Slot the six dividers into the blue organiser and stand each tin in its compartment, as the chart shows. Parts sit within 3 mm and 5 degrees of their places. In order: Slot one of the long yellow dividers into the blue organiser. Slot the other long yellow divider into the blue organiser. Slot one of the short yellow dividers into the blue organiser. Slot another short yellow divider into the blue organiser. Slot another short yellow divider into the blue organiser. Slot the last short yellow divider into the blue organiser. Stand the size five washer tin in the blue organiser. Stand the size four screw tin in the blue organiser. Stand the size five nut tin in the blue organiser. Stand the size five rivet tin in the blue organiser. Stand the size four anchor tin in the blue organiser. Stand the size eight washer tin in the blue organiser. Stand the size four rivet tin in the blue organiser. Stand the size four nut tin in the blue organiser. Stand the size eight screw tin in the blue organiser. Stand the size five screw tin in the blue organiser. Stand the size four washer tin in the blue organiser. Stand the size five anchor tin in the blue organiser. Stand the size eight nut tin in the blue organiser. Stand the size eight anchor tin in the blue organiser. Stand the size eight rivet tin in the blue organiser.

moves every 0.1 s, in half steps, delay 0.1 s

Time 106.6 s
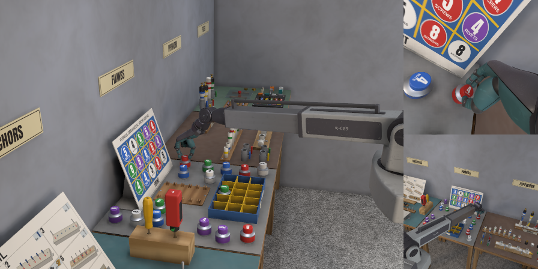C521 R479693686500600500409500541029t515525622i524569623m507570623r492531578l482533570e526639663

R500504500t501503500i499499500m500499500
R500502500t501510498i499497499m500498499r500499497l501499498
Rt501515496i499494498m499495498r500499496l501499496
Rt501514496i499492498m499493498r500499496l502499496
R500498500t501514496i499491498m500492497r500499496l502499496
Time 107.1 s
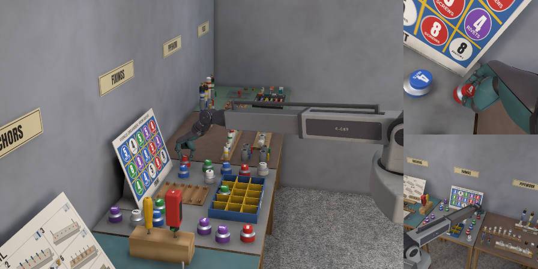C521 R479695686500600500409500541026t515526622i524567623m506568622r492531576l482532568e526640663

R500492500r500499496l501499496
R498480500m500493498r500499496l501499496
R498464500r500499496l501499496
R500444500r500499496l501500497
R502428498r500499496l500500498
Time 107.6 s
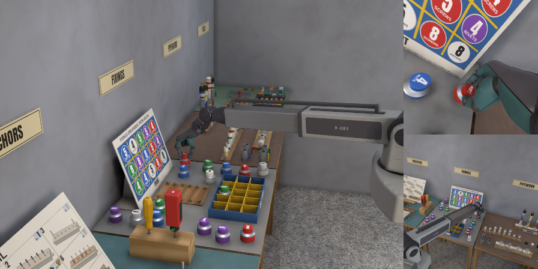C521 R479691686501600500409500541025t515526622i524566623m506567622r492529571l484530561e526637663

R512434487r500499496l500500498
R525450472
R547470451500496498500r500500497l500501499
R563484433500492500500
R573492423500488500500
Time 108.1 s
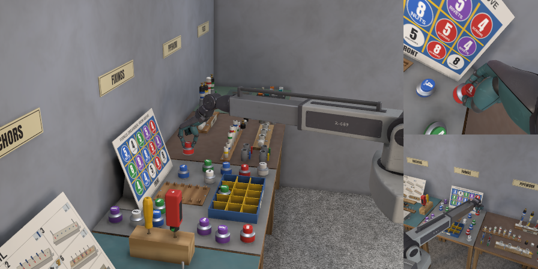C521 R484676680501600501408501540025t515526622i524566623m506567622r492528566l483530558e532624658

R575498420500488498500r500500497l501500500
R573500421500488498500
R573500421498486500500
R575500420498486498500
R573502421500488498500
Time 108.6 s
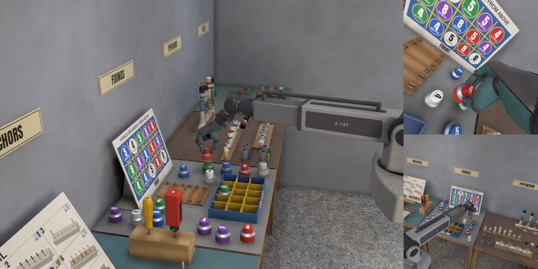C521 R505675659500600501404500529025t515526622i524566623m506567622r493528564l483531557e553623640

R571506423500490498500
R566510428498490498500
R550520446
R532530467
R515532484500498500500
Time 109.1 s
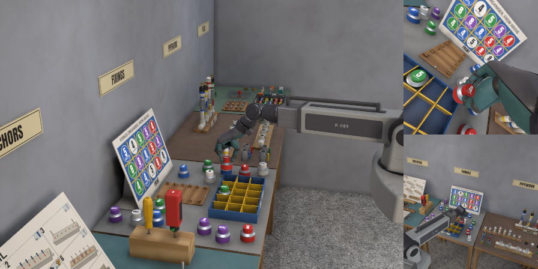C521 R523677640501600501402500521025t515526622i524566623m506567622r493528564l483531557e572625624

R503528495
R498516500
hold
hold
R500508500502496498500
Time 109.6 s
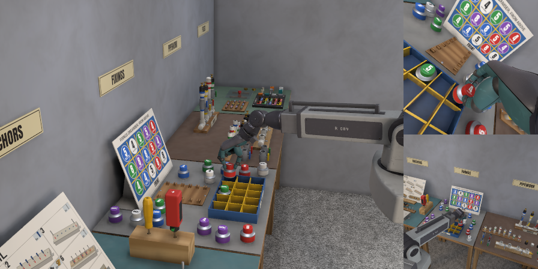C521 R525683638500600501402500520025t515526622i524566623m506567622r493528564l483531557e574629623

R500514500502494498500
R500516500
R500518500
R498524500t500514496r499501498
R498528500
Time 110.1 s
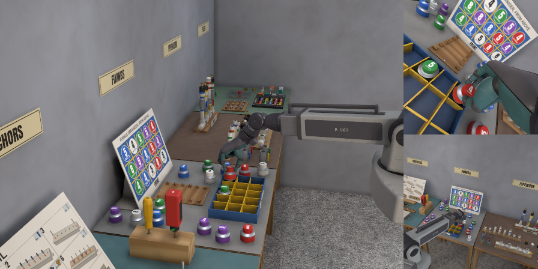C521 R526686638501600502402501518025t515526622i524566623m506567622r493528564l483531557e574632623

R500528500
R500526500
R498520500
R498514500
hold
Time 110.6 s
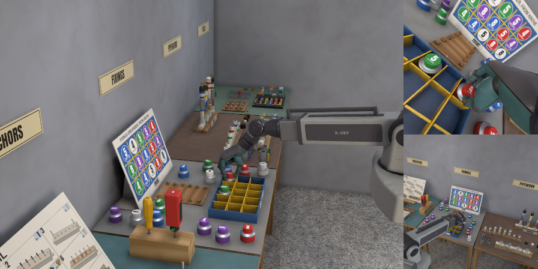C521 R526693638501600502402501518025t514526622i524566623m506567623r492529564l483531557e573637623

hold
R498500502502502500500t501511497i499494499m500495498r500500499
R498500502502504500500t500504499i500498499m500498499l500500501
R500500500500504500500t500499500i500501500m500501500r499500500l499500500
Rr499500500l501500500
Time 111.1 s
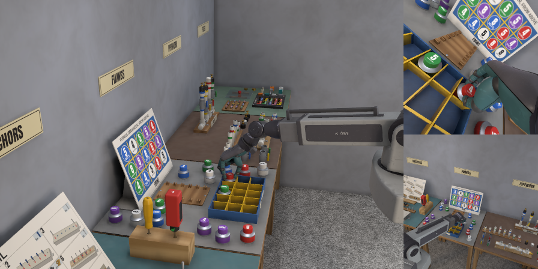C521 R526694638501600502402501519026t514526622i524566623m506568623r492529564l483531557e573638622

Rt500499500i500501500m500501500r500500499l501500500
R498498500t500499500m500501500r501500500
R498488500t500497500i500503500m500503500
R498476502t500499500i500501500m500501500
R499466506t500498500i500503500m500503500r499500503l500500502
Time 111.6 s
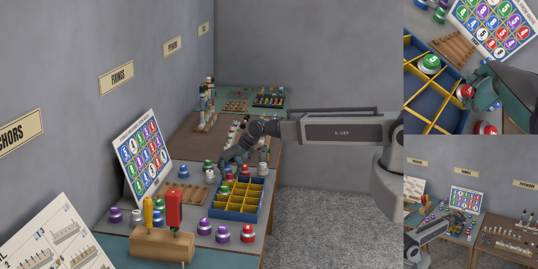C521 R526692638501600502402501520032t513523622i524569623m506571623r493528565l483530556e574637622

R498462517500498500500t501499500i500503500l500500508
R497470544498492500500r499502506l500500507
R495482573498484500500i500502500r500501506l500502509
R493492590498480500500l500502507
R494500595498478500500r500501503
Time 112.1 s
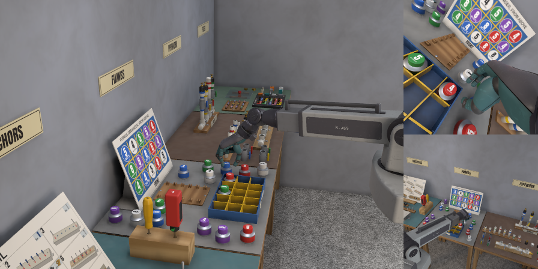C521 R525684649501600501401501512036t514522622i524573623m506573623r492530573l483531565e572630632

R496508585500480500500r499501503l500500504
R496516566500486500500t501500500r499501503l500501502
R498520539l500501502
R499520516500498500500
R498514502
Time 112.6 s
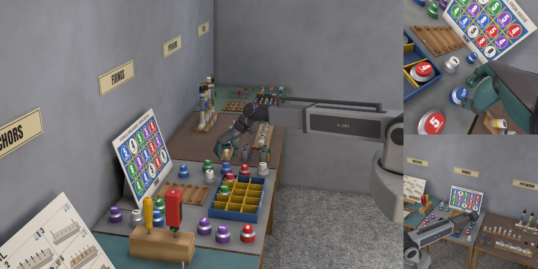C521 R524688666501600500400501499036t515522622i524573623m506573623r491531578l482532570e569633653

hold
hold
hold
R498508500
R498518500t500502500m500499500
R498524500t500505500i500497500m500495500
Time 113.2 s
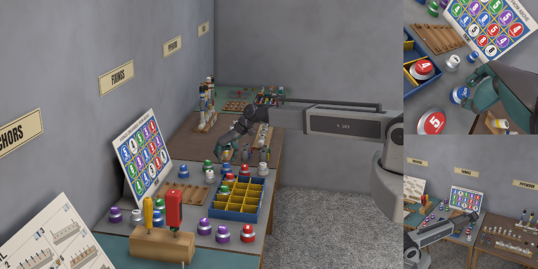C521 R524689667501600501400501499036t515522622i524573623m506573623r491531578l482532570e569635654

R500524500
R500520500t500504500i500497500m500495500
R498512500t500498500i500497500m500496500
Ri500497500m500501500
Ri500497500m500501500
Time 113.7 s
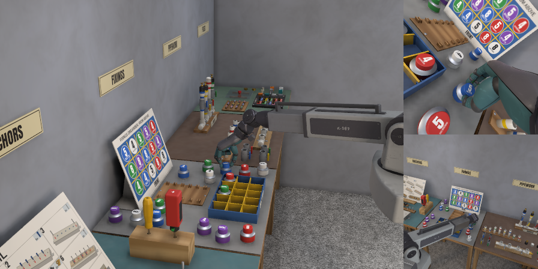C521 R524695667501600501400501499028t515525622i524569623m506568623r491531578l482532570e569639654

R500500500i500497500
hold
Rt500506499i499499500m500497499r500500499
Rt501510498i499498500m500495499r500499496l501499497
Rt501507498m500497499l502499496
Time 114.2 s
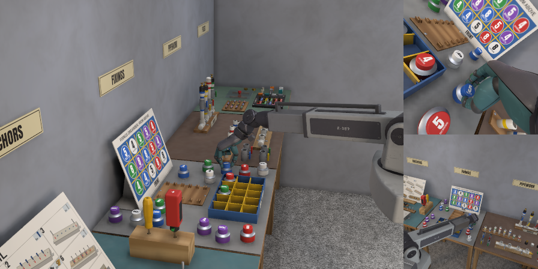C521 R524695667501600501400501499027t515525622i524567623m506567623r491531578l482532570e569639654

R498498500t501507499i499495499m500496499r500499496
R498494500t500508498r500499496l502500496
R498482500t500510498i499494499m500495499r500499496l501499496
R500468500r500499496l501499496
R500448500t501511497m500494498r500499496l501500496
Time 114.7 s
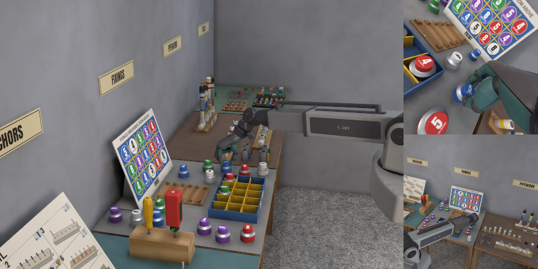C521 R524692667501600501400501499026t515526622i523567623m506566623r491529572l483531563e569638654

R500432498i499493498r500499496l501500497
R496436489t502513496m500493497r500499496l500500497
R494450473500502500500t502514496i499492498r500500496
R488468445500506500500t502515496m499493498r500500496
R485480419500510500500
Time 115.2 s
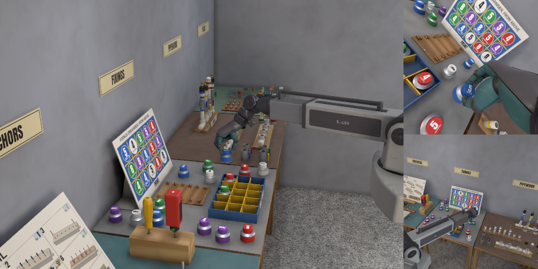C521 R523677662501600501400501500025t515526622i523566623m507566622r492528567l483530558e569625651

R483490403500514500500r500500497l501501500
R484498399498516500500
R482500398498518500500
R482500399500518500500
R482500399500518500500
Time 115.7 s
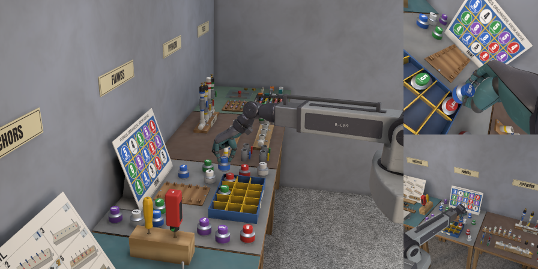C521 R519675636501600501401501515025t515526622i523566623m506566623r492528565l483531556e568623625

R482500399498518500500
R482500399498518500500
R480500400500518500500
R482502399500518500500
R483502401498516500500
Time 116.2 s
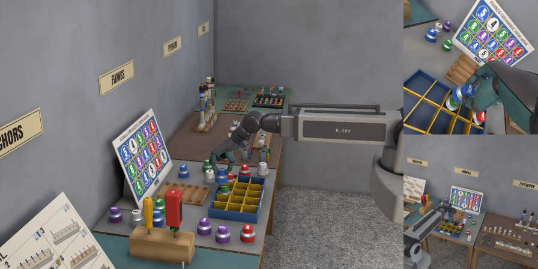C521 R515675608501600501405500531025t515526622i523566623m506566623r492528565l483531556e566623598

R484504405498514500500
R484510416498510500500t500515496m500493497r500501498
R488522437498506500500
R492530463
R497528484
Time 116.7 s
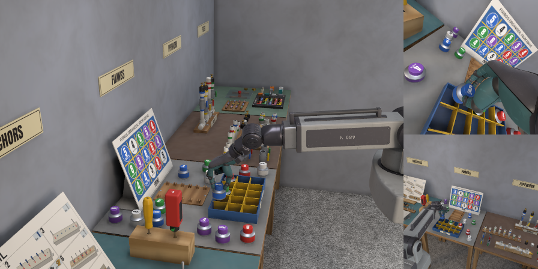C521 R512679586500600501409500541025t514526622i523566623m506566623r492529565l483531556e564625577

R499524496
R498514500
hold
hold
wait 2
R500500502
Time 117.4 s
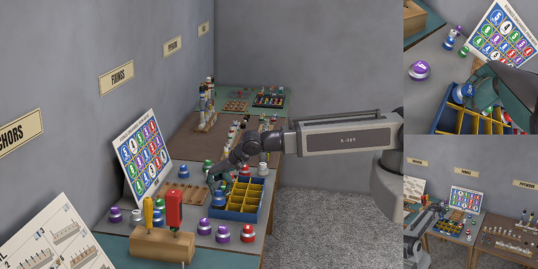C521 R512683585500600500409500540025t514526622i523566623m506566623r492529564l483531556e563629575

R501500504
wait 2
R498500502
Rt503515495
R498502502502502498500
R500506502502504498500
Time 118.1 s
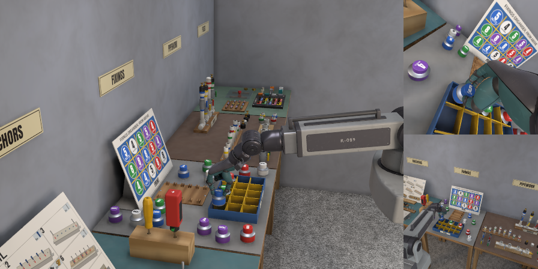C521 R512683585500600501409500541025t514526622i523566623m506566622r492529564l483531556e563629575

R500510502500506500500
R498514502
R498518502
R498522502
R500526502t501514496
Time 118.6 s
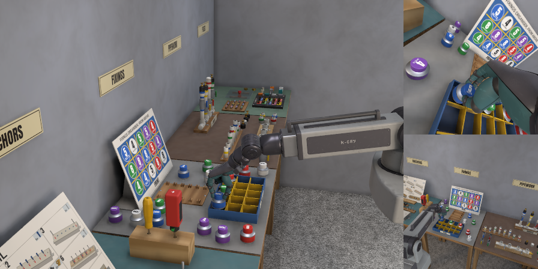C521 R512687585501600501410500543025t515526622i523566623m506566622r492529564l483531556e563632574

R500528500
R500526500
R498520502
R498514502
hold
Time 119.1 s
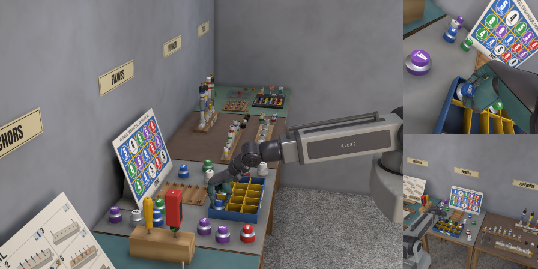C521 R512693585501600501410500543025t515526622i523566623m506566622r492529564l483531556e562637574

hold
R498502502500496500500t500511497i500494499m500494498
R498500502500494500500t500504499i500498499m500498499r500500499l500500501
Rt500499500i500501500m500501500r500500501l501500500
R500500502500498500500r499500500l501500500
Rt500499500i500501500m500501500r500500499l501500500
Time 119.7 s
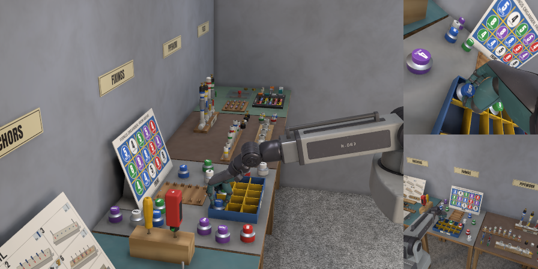C521 R512693585501600501409500541027t515525622i524567623m506567622r492529565l483531556e563638575

R498498500m500501500r500500499l499500500
R498488500t500497500i500503500m500503500l499500500
R500474500t500499500i500502500m500501500
R499464494500498498500t500498500i500503500m500504500r500500502l500500502
R498464482500494498500i500502500r500499505l501499506
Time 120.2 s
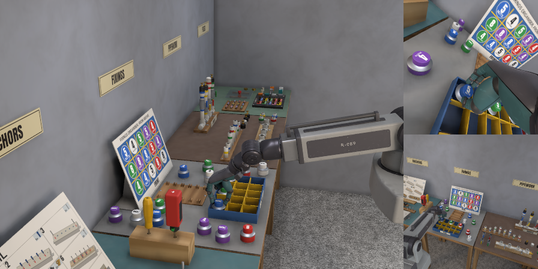C521 R512691585500600501409500540032t515523622i524570623m506569623r492529565l483531556e563635575

R498472455500482500500i500502500r499501509l500500510
R501482430498466500500l500500505
R499490410498452500500r499502505l500500505
R499498402500444500500m501501500r500501503l500500504
R499502400500442500500r500501503l500500504
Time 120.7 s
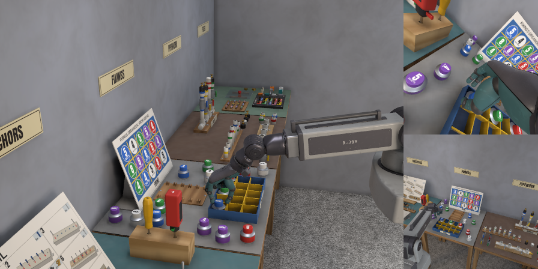C521 R512684571501600501402501518036t515522622i524573623m506573623r491530574l483531564e564630568

R500504406498446500500r500501502
R499510420496456501500l500501502
R499516437496470499500
R498520462498484498500l500501502
R498520482
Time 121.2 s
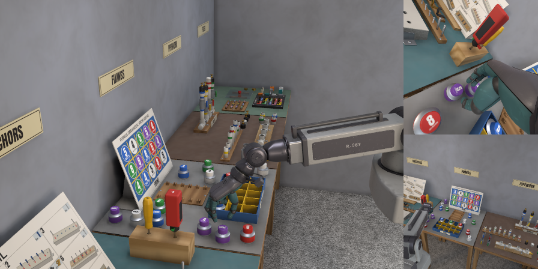C521 R513686547501600501403501475036t515522622i524573623m507573623r491531578l482531569e563631559

R499514496l500501502
hold
hold
hold
R500508502
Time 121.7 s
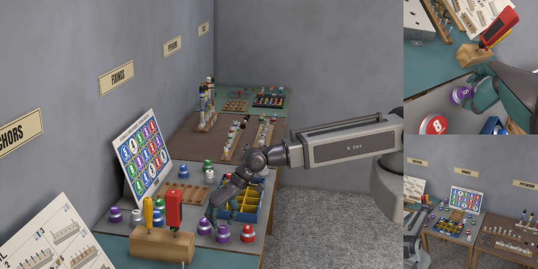C521 R513689545501600501404501473036t515522622i524573623m507573623r491532578l482532570e563634558

R500518502t500502500m500499500
R500522502t500505500i500497500m500495500
R501524504
R498518502t500504500i500496500m500495500
R498510502t500504500i500497500m500496500
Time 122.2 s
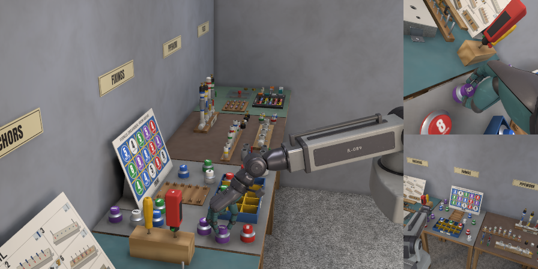C521 R513694545501600501404501473029t515526622i524570623m507569623r491532578l482532570e563637558

Rt500499500i500496500m500501500
Rt500501500i499500500m500499500
Rt501506498i499499500m499496499r500499499l501500500
Rt501512497i499497499m499494498r500499496l501499497
Ri500495499l502499496
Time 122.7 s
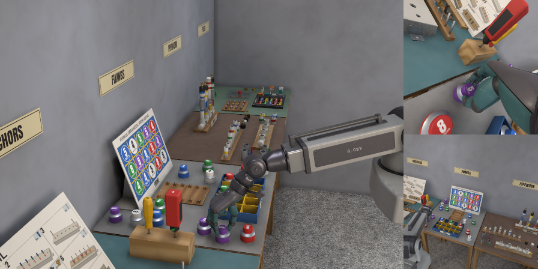C521 R513695545501600501404501473027t515526622i523569623m506568623r491531578l482532570e563638558

R498498502t501511497m500494498r500499496l502499496
R498494502i499495499r500499496l502500496
R498482502r500499496l501499496
R498468502i499494499r500499496l501499496
R500448502t500511497r500499496l500499496
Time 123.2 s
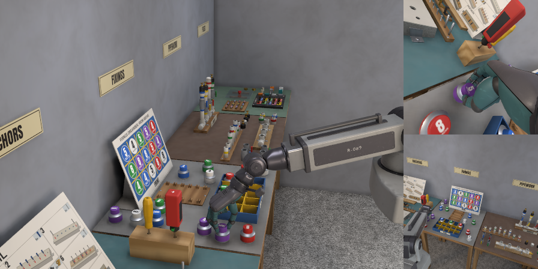C521 R513692545501600501404501473025t515527622i523568623m506567623r492530572l484530563e563637558

R500434502t500512497m500494498r500499496
R501436512m500493498r500499496l500501498
R502450526t501514496i499493499m500492498r500499496
R506466554r500500496l500501499
R510480582500498500500l500501499
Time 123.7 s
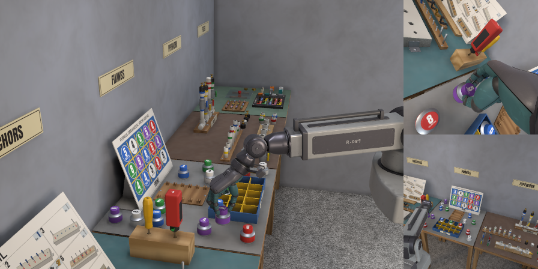C521 R513677548501600501404501473025t515528622i524568623m506567623r492528567l483530558e563625560

R511490598r500500497
R512498602500496500500
R512500602
R512500602500498500500
R512500604500496500500
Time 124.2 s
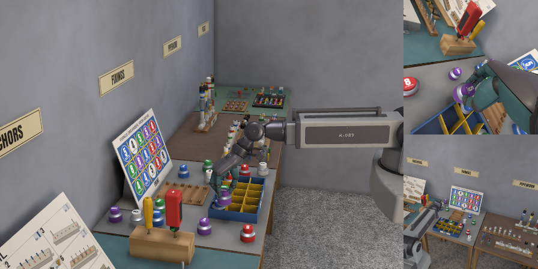C521 R516675575501600500404501471025t515528622i524568623m506567623r492528565l483531557e566623580

R512500602
R512500602502498500500
R512500602502498500500
R512500602502496500500
R511502600
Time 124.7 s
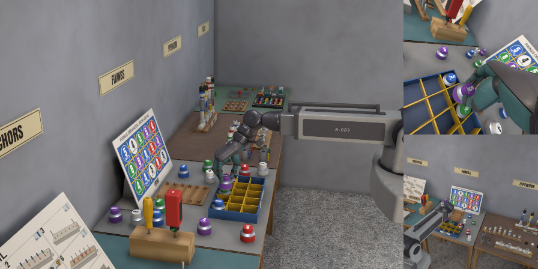C521 R519675602500600500405500468025t515528622i524568623m506567623r492528565l483531557e567623603

R511506596500498498500
R511512588
R508522564
R504530538502500500500
R501528516
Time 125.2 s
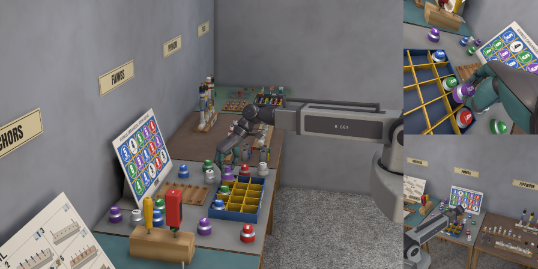C521 R522679624501600500406501466025t515528622i524568623m506567623r492528565l483531557e568625623

R499524506
R498514500
hold
hold
hold
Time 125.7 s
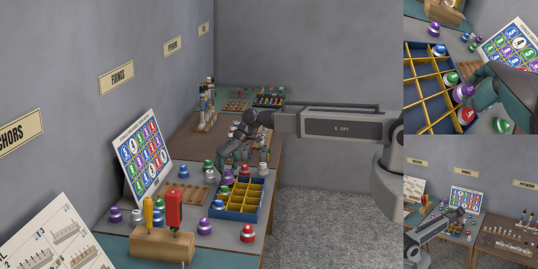C521 R522683625501600501406501466025t515528622i524568623m506567623r492528565l483531557e568629625

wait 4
R500506500500498500500
R502512502500496502500
R502516502
R500520502
R498524500
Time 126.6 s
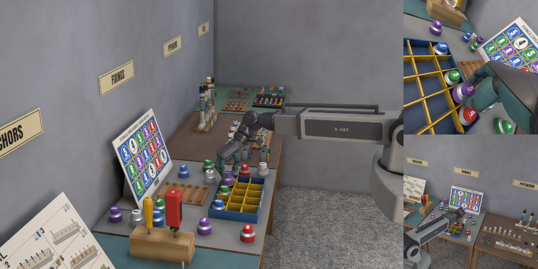C521 R522686625500600501407500464025t515528622i524568623m506567623r492528565l483531557e568631625

R498528500
R498528500
R500526500
R500520500
R498514502
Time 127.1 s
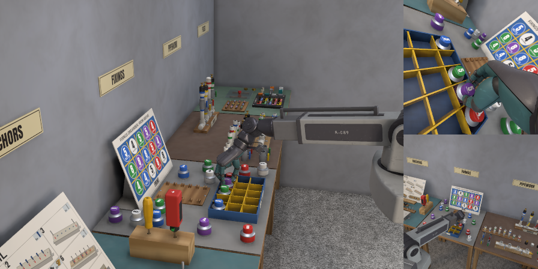C521 R522693625500600501407500464025t514528622i524568623m506567623r492528565l483531557e568637625

hold
hold
R500502500500494500500t500510497i499494499m500495498
R500500500500490500500t500504499i500498499m500498499r500500499
Rt500499500i500501500m500501500r500500501
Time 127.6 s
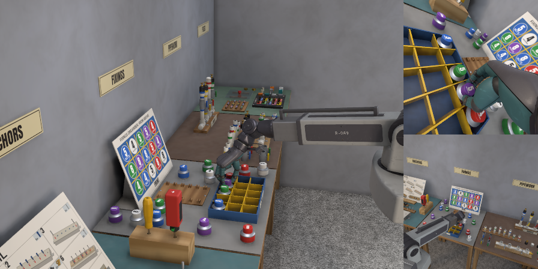C521 R522694625500600501408500462025t514527622i524568623m506567623r492528565l483531557e568638626

Rr499500500
Rt500499500i500501500m500501500r500500499
R498498500t500499500i500501500m500501500r500500499
R498486500t500497500i500503500m500503500
R498472502t500498500i500501500m500501500
R493464508500504500500t500497500i500503500m500504500r500500503l500500502
